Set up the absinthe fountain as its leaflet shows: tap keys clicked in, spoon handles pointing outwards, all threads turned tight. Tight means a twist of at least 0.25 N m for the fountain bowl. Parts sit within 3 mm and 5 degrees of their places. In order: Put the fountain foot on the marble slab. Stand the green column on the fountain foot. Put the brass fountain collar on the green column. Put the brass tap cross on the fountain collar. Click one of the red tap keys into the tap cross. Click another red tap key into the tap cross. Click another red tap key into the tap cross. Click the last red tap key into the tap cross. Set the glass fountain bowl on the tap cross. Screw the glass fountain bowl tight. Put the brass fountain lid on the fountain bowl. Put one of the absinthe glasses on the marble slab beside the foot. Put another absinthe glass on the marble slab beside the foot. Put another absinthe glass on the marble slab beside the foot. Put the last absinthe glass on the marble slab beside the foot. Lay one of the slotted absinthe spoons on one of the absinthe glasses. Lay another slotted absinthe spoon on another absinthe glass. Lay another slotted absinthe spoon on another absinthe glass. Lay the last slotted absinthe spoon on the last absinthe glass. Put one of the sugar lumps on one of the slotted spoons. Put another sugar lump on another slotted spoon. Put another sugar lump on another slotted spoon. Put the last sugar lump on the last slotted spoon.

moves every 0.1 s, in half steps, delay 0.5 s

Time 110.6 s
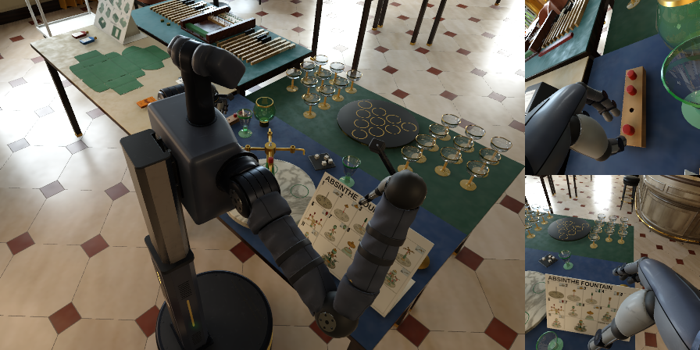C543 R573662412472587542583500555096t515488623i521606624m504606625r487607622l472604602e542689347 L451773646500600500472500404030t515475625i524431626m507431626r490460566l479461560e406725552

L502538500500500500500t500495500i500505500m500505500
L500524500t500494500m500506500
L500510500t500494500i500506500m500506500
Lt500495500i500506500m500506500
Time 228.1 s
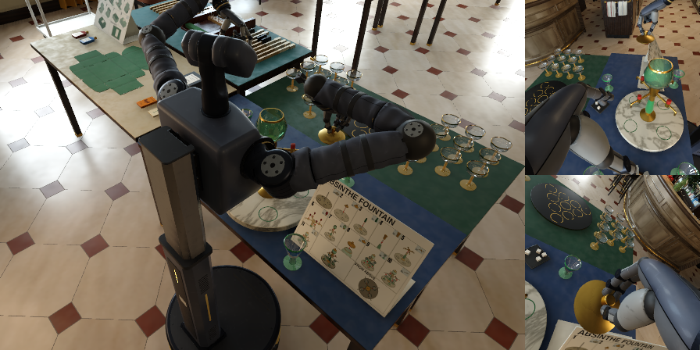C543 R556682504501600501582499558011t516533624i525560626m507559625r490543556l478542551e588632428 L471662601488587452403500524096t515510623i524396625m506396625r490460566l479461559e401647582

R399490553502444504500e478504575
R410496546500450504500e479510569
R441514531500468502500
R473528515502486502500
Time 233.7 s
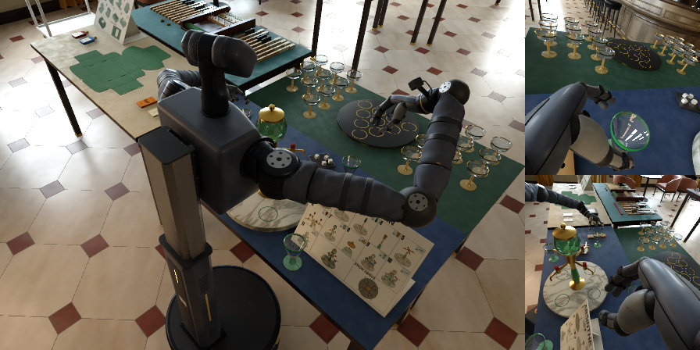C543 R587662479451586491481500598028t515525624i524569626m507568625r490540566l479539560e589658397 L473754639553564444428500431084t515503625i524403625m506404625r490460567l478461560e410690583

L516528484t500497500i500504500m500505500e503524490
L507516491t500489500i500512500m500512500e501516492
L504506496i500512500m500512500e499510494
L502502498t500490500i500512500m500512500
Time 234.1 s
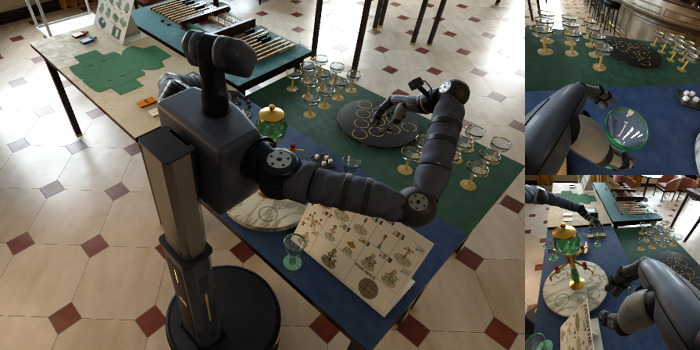C543 R587662479451587490481500598028t515525624i524569626m507568625r490540566l479539560e589658397 L476761636553564445428500431084t515503625i524403625m506404625r490460567l478461560e410693581

Lt500490500i500512500m500511500
Lt500490500i500499500m500505500
Lt500503500m500501500
Lt501498500i499503500m500501500r500500499l501500499
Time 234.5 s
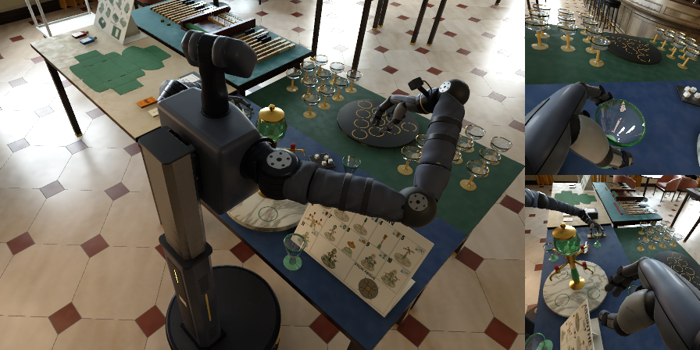C543 R587662479451587490481500598028t515525624i524569626m507568625r490540566l479539560e589659397 L479766633553564445428500431069t515496625i524411625m506412625r490460567l478461560e411699579

Lt501494500i499507500m500505499r500500497l501500497
Lt501491500i499507500
Lt500490499m500505499r500500497l501500497
Li500506499m500505499r500500497l501499497
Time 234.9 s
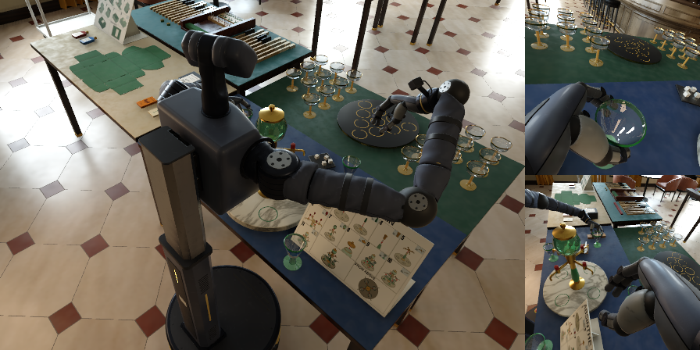C543 R587662479451587490481500598028t515525624i524569626m507568625r490540566l479539560e589659397 L479766632553564445428500431056t515490625i524416626m506421625r490460567l478461560e411700579

hold
Lr500500497l500500498
Li500505500r500500497l500500498
hold
Lt501491500r500499497l500499498
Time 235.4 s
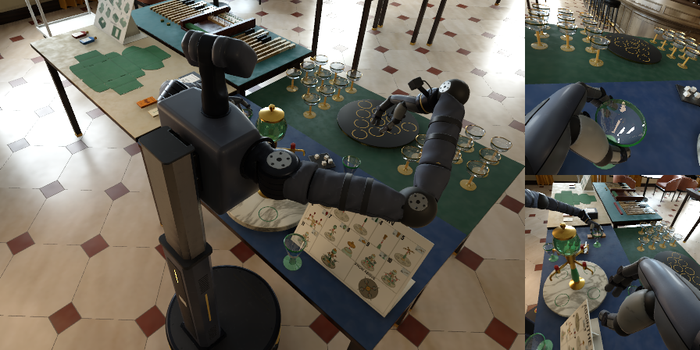C543 R587662479451587490481500598028t515525624i524569626m507568625r490540566l479539560e589659397 L479766633553564445428500431055t515490625i523418626m506422625r490460563l479461557e411700579

L500490500
L500480500
L498468500r500499499l500499499e477488496
L498458498e471486495
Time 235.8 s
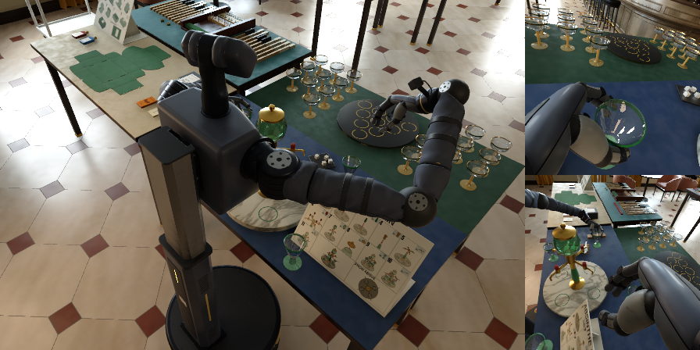C543 R587662479451587490481500598028t515525624i524569626m507568625r490540566l479539560e589659397 L479766632553564445428500431055t514490624i524418625m506422625r490460559l479460553e411700579

L498460498e474486497
L500468498t502490499r500499499l500499499e482490498
L500482500
hold
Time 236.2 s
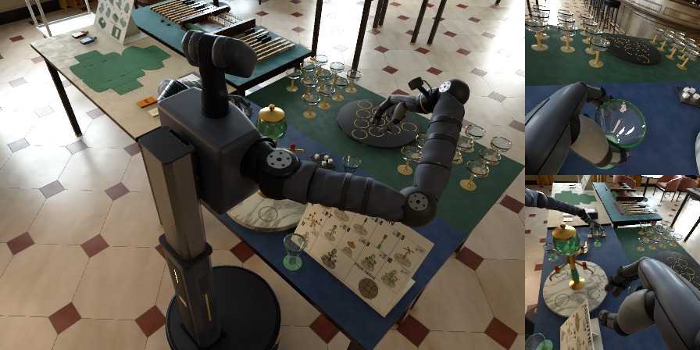C543 R587662479451587490481500598028t515525624i524569626m507568625r490540566l479539560e589659397 L479764633553564445428500431055t514490625i524418626m506422625r490459557l479460552e410699579

hold
hold
L511496475500504500500
L524492447500506500500e468498485
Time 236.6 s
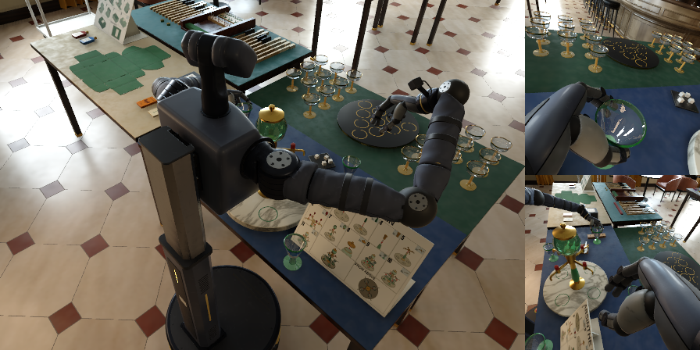C543 R587662479451587490481500598028t515525624i524569626m507568625r490540566l479539560e589659397 L479756632553564445428500431055t514490624i524418626m506422625r490458556l478458551e404696578

L534490420500510500500e458492482
L542488401500512500500e458482486
L547488392498514500500e467478491
L547488390498514498500
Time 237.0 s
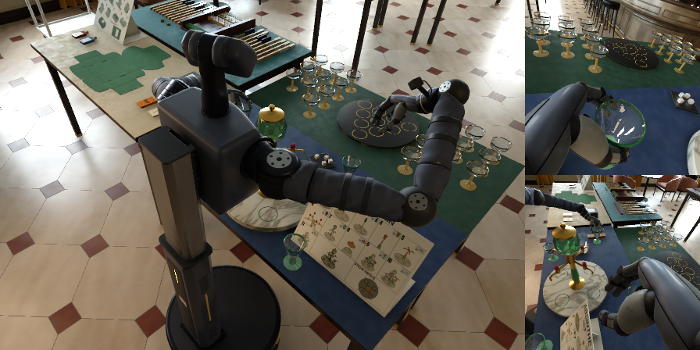C543 R587662479451587490481500598028t515525624i524569626m507568625r490540566l479539560e589658397 L479756632553564445428500431055t514490624i524418626m506422625r490458556l478458551e404696578

L545490391498514498500
L547492392498514498500
L547494392498514500500
L545496393498514500500
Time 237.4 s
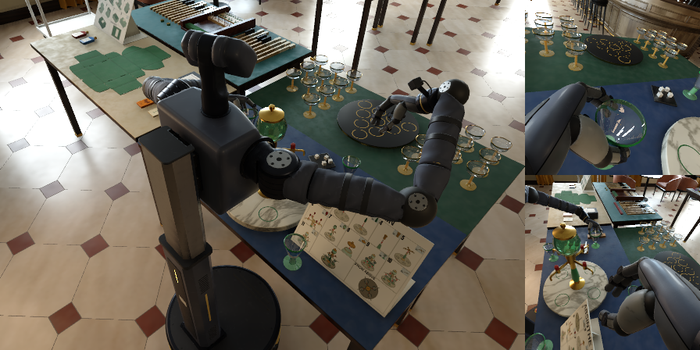C543 R587662479451587490481500598028t515525624i524569626m507568625r490540566l479539560e589658397 L487754614548565441423500437055t515490624i524418626m506422625r490458556l478458551e396694575

L542498405500510498500e511504505
L538504420500508498500
L528510441
L522514457
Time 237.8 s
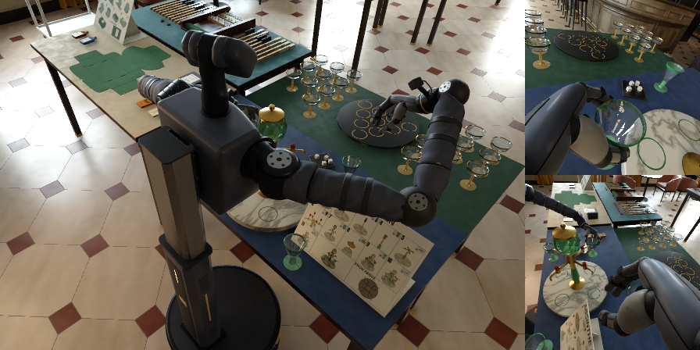C543 R587662479451587490481500598028t515525624i524569626m507568625r490540566l479539560e589658397 L497753590542563435416500445055t515490624i524418626m506422625r490458556l478458551e393691574

L518516466
L517514468
L510508481
L503502494
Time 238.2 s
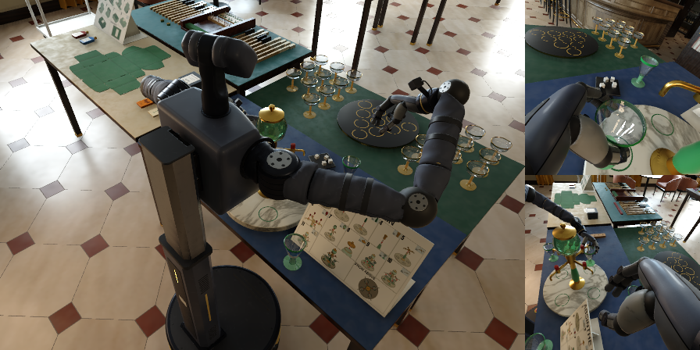C543 R587662479451587490481500598028t515525624i524569626m507568625r490540566l479539560e589659397 L506753570538563432413500451055t515490624i524418626m506422625r490458556l478458551e395693575

hold
hold
L498506502
L498512502
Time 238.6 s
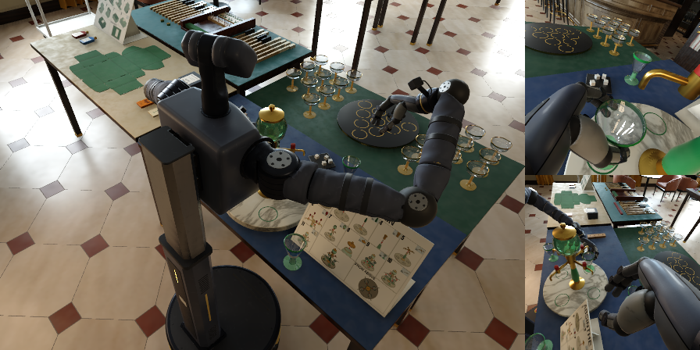C543 R587662479451587490481500598028t515525624i524569626m507568625r490540566l479539560e589659397 L509757563538563432413500452055t515490624i524418626m506422625r490458556l478458551e397696575

L498514500
L500514500t502493500i499504500m500504499
L500510500t501498500i500501500m500501500
Lt500501500i500499500m500499500
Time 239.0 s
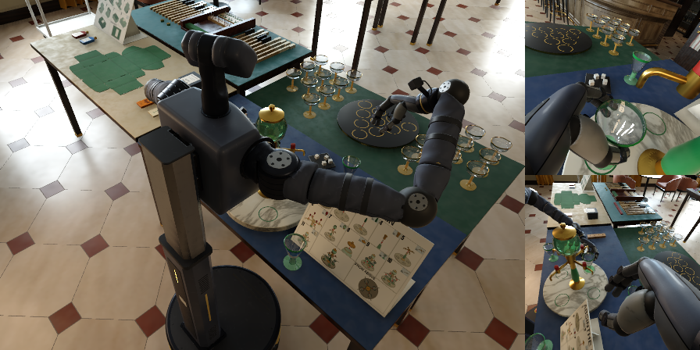C543 R587662479451587490481500598028t515525624i524569626m507568625r490540566l479539560e589659397 L510757563538563432413500451055t515490624i524418626m506422625r490458556l478458551e398696575

L498502500t499502500i500498500m500498500
Lt499503500i500496500m500496500
Lt500504500i500495500m500495500
Lt500510500i500489500m500486500r500500503l500502504
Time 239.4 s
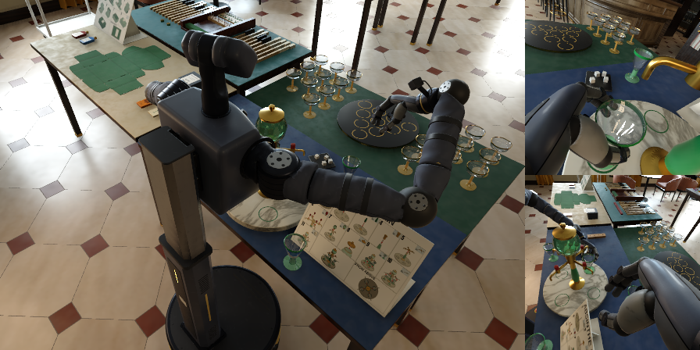C543 R587662479451587490481500598028t515525624i524569626m507568625r490540566l479539560e589659397 L510760563538563432413500452055t515490624i524418626m506422625r490458556l478458551e398698574

Lt500507500i500492500r500501504l500501503
L500498502r500502507l501502506
L495494509l501501502
L490488517r500500504l500500502
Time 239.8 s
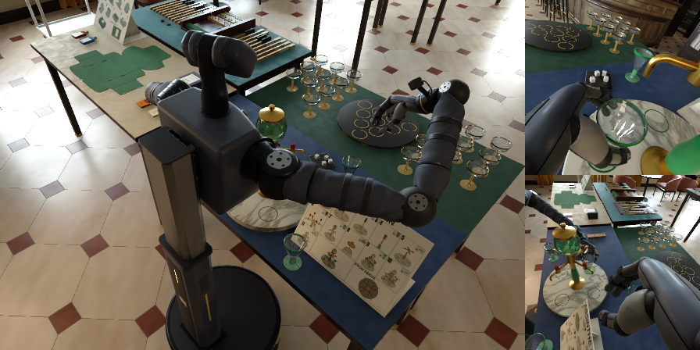C543 R587662479451587490481500598028t515525624i524569626m507568625r490540566l479539560e589659397 L509761563538563432413500451061t515493624i524415626m506419625r490458556l478458551e398699574

L485484526r500500502l500500502
L481478532r500500502
L478472541500502500500
L475468545r500500501l500500502
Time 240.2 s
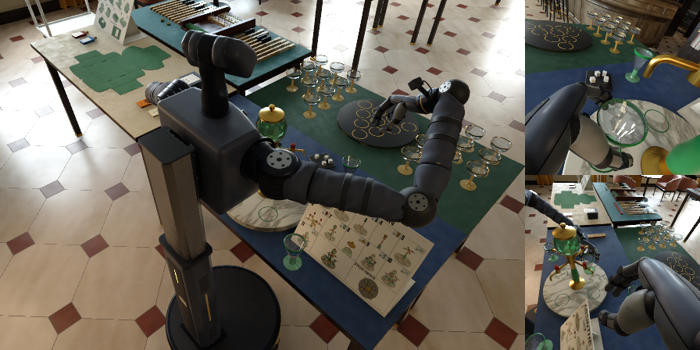C543 R587662479451587490481500598028t515525624i524569626m507568625r490540566l479539560e589659397 L509760563538563432413500451079t515500624i524406626m506406625r490459562l478460555e398699574

L476472541e488474505
L481480532
L492490517l501501501
hold
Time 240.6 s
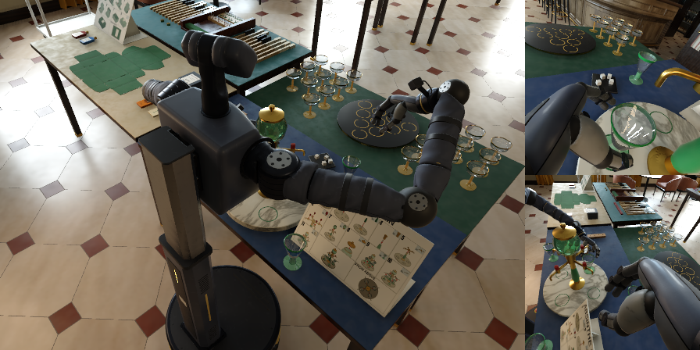C543 R587662479451587490481500598028t515525624i524569626m507568625r490540566l479539560e589659397 L506756569538563432413500452080t514501624i524406626m506406625r490460565l478460558e396696574

L500498500
hold
L496500498500502500500t501502500i500498500m500497500
L475502495498512500500
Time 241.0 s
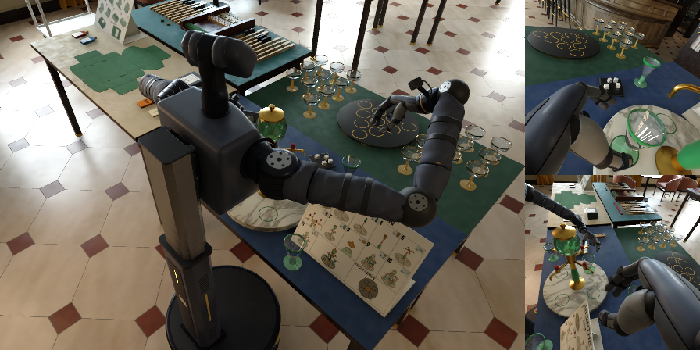C543 R587662479451587490481500598028t515525624i524569626m507568625r490540566l479539560e589659397 L501751577537563432412500452080t514501624i524406626m506406625r490460566l478460559e393691575

L451502489494524499500m500498500
L424502482492540497500
L403502476489550495500
L395502475486554498500
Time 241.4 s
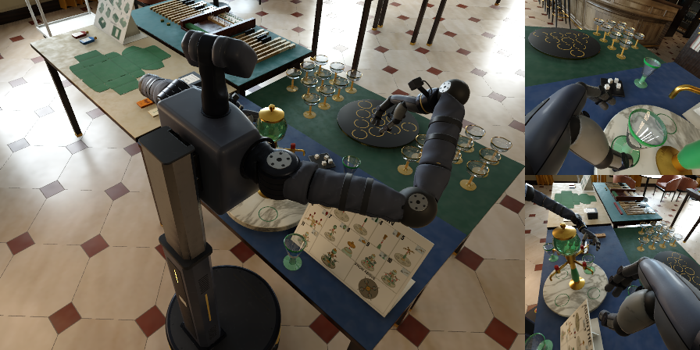C543 R587662479451587490481500598028t515525624i524569626m507568625r490540566l479539560e589659397 L501751577537563432412500452080t515501624i524406626m506406625r490460566l479461560e393691575

L395502473486556500500
L394502471486556500500
L394502471486556502500e509500505
L394502471486558503500
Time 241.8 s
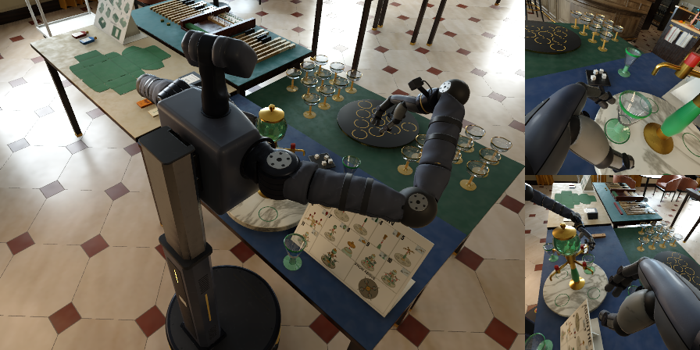C543 R587662479451587490481500598028t515525624i524569626m507568625r490540566l479539560e589659397 L488751574522559422404499473084t515503624i524404626m506404625r490460566l479461560e391691574

L396502471488556505500
L413502475490546505500
L436502481492536505500
L465502490494522505500
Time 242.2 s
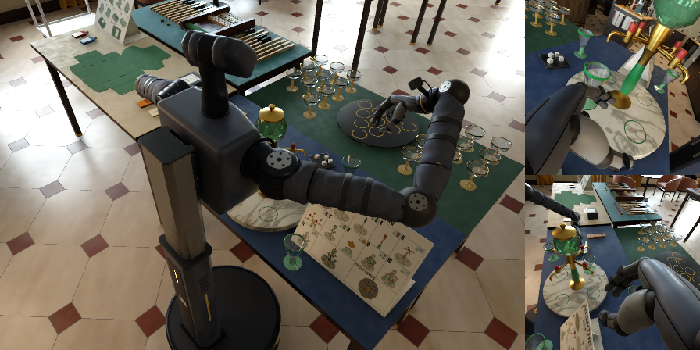C543 R587662479451587490481500598028t515525624i524569626m507568625r490540566l479539560e589659397 L464751568490551415401500512084t515503624i524404626m506404625r490460566l479461560e391690573

L487500495498508502500
hold
L500500500
L500502498
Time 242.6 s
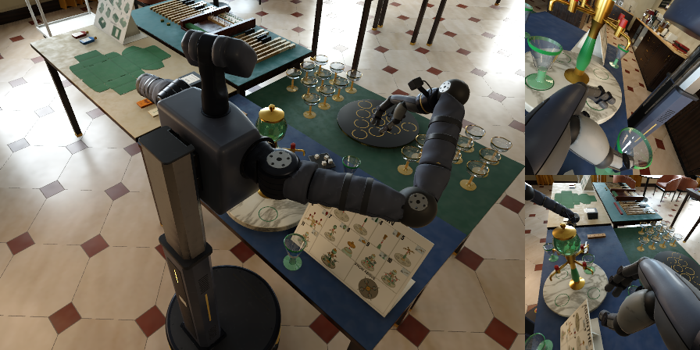C543 R587662479451587490481500598028t515525624i524569626m507568625r490540566l479539560e589658397 L443751563458544420411500546084t515503624i524404626m506404625r490460566l479461560e391690574

L497512492
L490524485
L485536477
L483544472
L483546470
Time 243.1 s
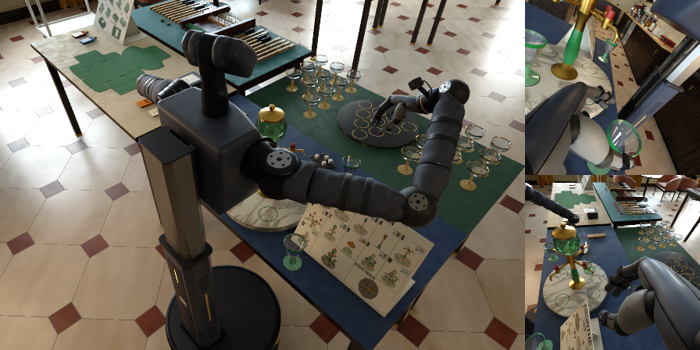C543 R587662479451587490481500598028t515525624i524569626m507568625r490540566l479539560e589658397 L440751562453542422414500552084t515503624i524404626m506404625r490460566l479461560e391690574

L485542473
L488534481
L490524485t500495500i500503500m500504500
L495514490t500487500i500511500m500512500
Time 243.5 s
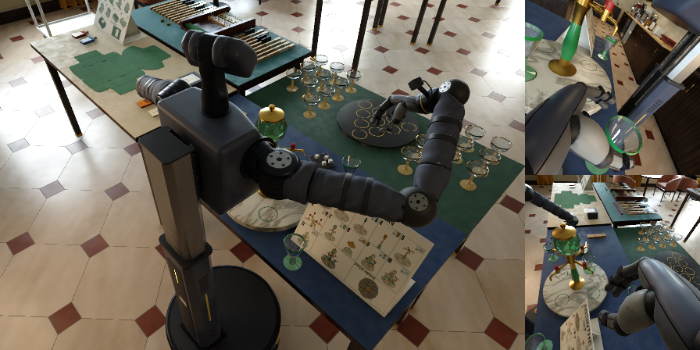C543 R587662479451587490481500598028t515525624i524569626m507568625r490540566l479539560e589658397 L438756559453542422414500552084t515503624i524404626m506404625r490460566l479461560e391692573

Lt500487500m500512500
Lt500488500i500510500m500512500
L500500500t500489500i500511500m500512500
Lt499500500i500503500m500500499
